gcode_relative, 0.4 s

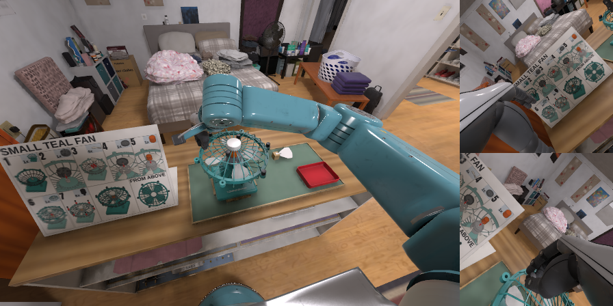R 509 -27 239, 9 2 -100, 98 20 9, 4, tips 15 37 124, 24 57 126, 6 56 125. L 300 427 317, 0 0 -100, -100 0 0, 96, tips 15 12 123, 21 -106 124, 4 -106 125. Base. Head -14 46. Camera 160 -20 549, 68 -17 -72, -25 -97 0

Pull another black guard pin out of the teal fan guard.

T1 G91 G1 X3.0 Y-44.8 Z-3.4 A0.0 B0.0 C0.0 S0.0
